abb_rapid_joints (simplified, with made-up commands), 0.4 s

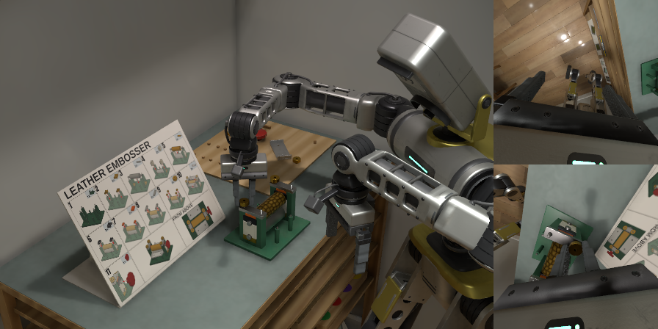R joints 90 53 -84 104 92 -96 -24, 440 -238 136, 0 1 -100, 97 -26 0, 25. L joints 123 45 -97 112 -63 97 -113, 369 165 263, 0 0 -100, 0 -100 0, 110. Torso joints 416. Base. Camera 862 1045 1045, -27 -81 -51, -95 32 -1
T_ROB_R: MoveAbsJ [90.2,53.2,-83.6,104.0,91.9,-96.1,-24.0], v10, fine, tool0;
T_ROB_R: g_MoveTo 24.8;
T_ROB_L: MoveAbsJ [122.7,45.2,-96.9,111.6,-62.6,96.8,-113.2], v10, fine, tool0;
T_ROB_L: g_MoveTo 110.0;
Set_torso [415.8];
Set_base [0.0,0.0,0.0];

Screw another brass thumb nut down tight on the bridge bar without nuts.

T_ROB_R: MoveAbsJ [91.7,53.4,-84.9,104.1,92.6,-95.9,30.6], v20, fine, tool0;
T_ROB_R: g_MoveTo 0.0;
T_ROB_L: MoveAbsJ [123.1,45.0,-96.7,111.2,-62.2,97.2,-113.3], v10, fine, tool0;
Set_torso [412.5];
Set_base [-0.1,0.0,0.0];
